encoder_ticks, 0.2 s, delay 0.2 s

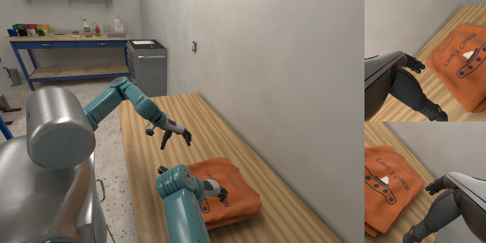R joints 110 45 -75 129 68 -93 74, 483 -139 1032, 6 1 -100, 99 11 6, 96, tips 15 -12 123, 21 106 124, 4 106 126. L joints 120 48 -87 129 71 -84 75, 484 149 1032, 5 -1 -100, -99 12 -5, 96, tips 15 12 123, 21 -106 124, 4 -106 125. Torso joints 218. Base. Camera 275 -407 1566, 32 76 -56, 94 -35 6
3297,2562,1192,3511,2816,995,2892,96,15,-12,123,21,106,124,4,106,126,3418,2599,1056,3513,2860,1089,2901,96,15,12,123,21,-106,124,4,-106,125,218,0,0,2048

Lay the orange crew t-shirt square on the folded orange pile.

3344,2588,1248,3417,2928,986,2744,96,15,-12,123,21,106,124,4,106,126,3459,2631,1109,3415,2979,1079,2741,96,16,12,123,21,-106,124,4,-106,125,217,0,0,2048
